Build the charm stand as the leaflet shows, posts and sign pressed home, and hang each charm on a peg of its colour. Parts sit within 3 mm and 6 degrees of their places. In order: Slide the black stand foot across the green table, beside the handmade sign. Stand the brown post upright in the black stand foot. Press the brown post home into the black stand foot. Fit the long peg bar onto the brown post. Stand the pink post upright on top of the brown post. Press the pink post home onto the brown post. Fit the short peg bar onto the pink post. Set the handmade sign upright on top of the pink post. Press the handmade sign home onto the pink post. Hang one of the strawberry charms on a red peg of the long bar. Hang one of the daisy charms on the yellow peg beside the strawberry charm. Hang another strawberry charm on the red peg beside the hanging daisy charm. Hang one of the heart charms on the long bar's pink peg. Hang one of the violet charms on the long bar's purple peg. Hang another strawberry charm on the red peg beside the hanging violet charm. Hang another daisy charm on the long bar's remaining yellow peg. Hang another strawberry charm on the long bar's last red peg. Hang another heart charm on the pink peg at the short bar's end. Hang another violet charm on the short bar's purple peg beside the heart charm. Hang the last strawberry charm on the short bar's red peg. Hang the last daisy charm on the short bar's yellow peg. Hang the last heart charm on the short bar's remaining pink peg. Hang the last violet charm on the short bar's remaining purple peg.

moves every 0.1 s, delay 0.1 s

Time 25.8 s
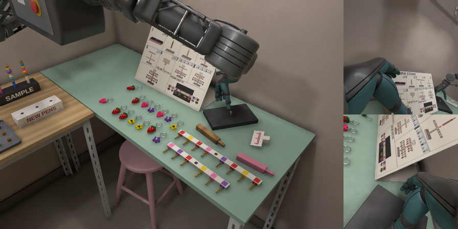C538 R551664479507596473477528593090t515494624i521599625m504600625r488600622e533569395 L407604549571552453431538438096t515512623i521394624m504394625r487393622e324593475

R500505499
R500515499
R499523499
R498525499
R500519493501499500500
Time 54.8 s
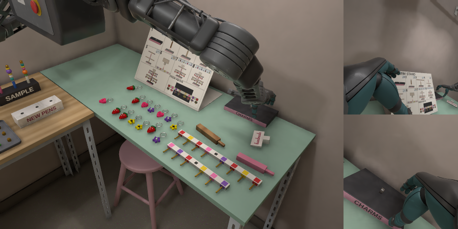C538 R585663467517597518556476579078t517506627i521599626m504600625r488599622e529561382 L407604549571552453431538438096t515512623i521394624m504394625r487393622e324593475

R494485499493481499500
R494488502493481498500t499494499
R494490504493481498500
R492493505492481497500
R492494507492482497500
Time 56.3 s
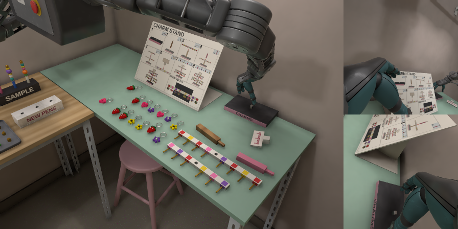C538 R574658482529596500462512592090t515494625i521599626m504600625r488599622e538555398 L407604549571552453431538438096t515512623i521394624m504394625r487393622e324593475

R492509522494482494500
R492510523495481495500
R492511524495481495500
R493511521496484495500
R495509518497488496500
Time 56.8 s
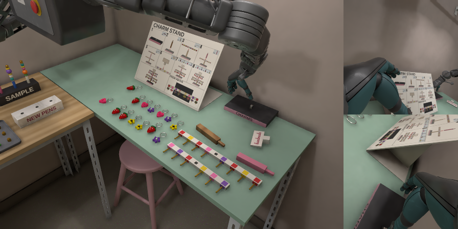C538 R571663493538593502437524574090t515494625i521599626m504600625r488599622e541559410 L407604549571552453431538438096t515512623i521394624m504394625r487393622e324593475

R497505510498493498500
R499502504499497499500
hold
hold
hold
R500511499500499500500
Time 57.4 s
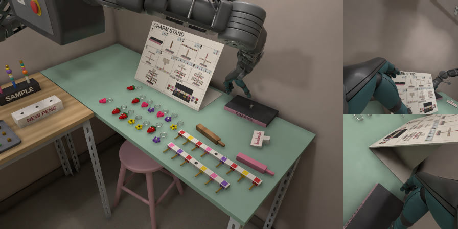C538 R570664496540592503433527569090t515494625i521599626m504600625r488599622e541560413 L407604549571552453431538438096t515512623i521394624m504394625r487393622e324593475

R500522498
R499528498500498500500
R501524498
R508515492
R515506485
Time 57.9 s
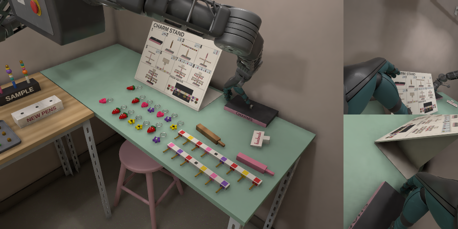C538 R570674495539592504432526568090t515494625i521599626m504600625r488599622e539567417 L407604549571552453431538438096t515512623i521394624m504394625r487393622e324592475

R522503477
R527503471t499494498
R532503465t499486497i501496500
R539502457t499479496i501493501m500494501
R544502450t498472496i501488503m501489502r501492501
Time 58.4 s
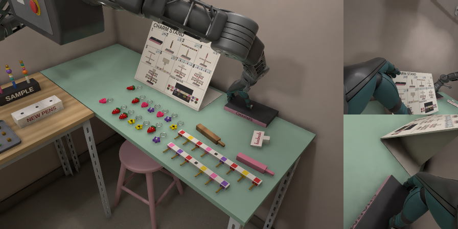C538 R575674491537593507430523568079t516515626i520609622m503609624r487608620e539568414 L406603550571553454431538438096t515512623i521394624m504394625r487393622e324592474

R550503444t498465494i501484504m501484502r501488502
R553503441t499458493i501479506m501480503r502484503
R510496491499500499500t499450490i501473507m501474503r502484503 B500500500
R507496496t500444488i500469508m501470503r502482504
Rt500449485i500472505m501473500r502486503
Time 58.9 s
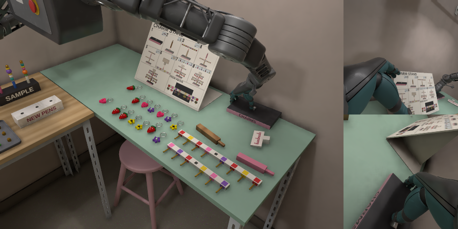C538 R576674488537592508429523567080t516507627i522602624m504603625r487598621e538568413 L406604549571553454431537438096t515512623i521394624m504394625r487393622e324593474

Ri499482502m500483499r500501501
Rt498464486i499486501m500487499r500507500
R518496486i499491501m500492500r500509499
R517496487i499493501m500495500r500505499
R515496489t497469487i499496501m500497500
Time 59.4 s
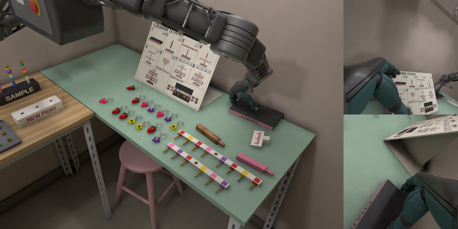C538 R575674489535593508429521567080t517495625i522590627m504590625r488598622e538568413 L406603549571553454431538438096t515512623i521394624m504394625r487393622e324593474

R514497490i498498501m500499500
R512497492t496471487i498500500m500501500
Ri499502500m500503500
R510497493t495472488i500504499m500506500
R509497494t495474488i501508498m500507500
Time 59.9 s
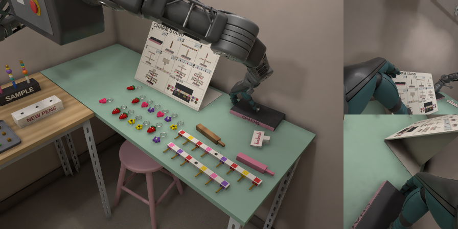C538 R575674488536593508429522567085t517492624i520591627m504592625r488600622e538568413 L406604549571553453432538438096t515512623i521394624m504394625r487393622e324593474

R509498494m500506500
R508498495t495478490i501505499
R501499501499501499500t500505502
R497499506497503498500t502515506
R499498507495504497500t502515505
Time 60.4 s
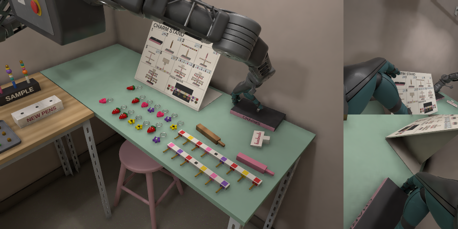C538 R577674487538592506431524568096t513480620i521599625m504600625r488600622e539567413 L407604549571552453432538438096t515512623i521394624m504394625r487393622e324593474

R501497507495505497500
R500498507495505497500t501506501
R501499505495505496500
R503499504494505496500
R504499503495506496500
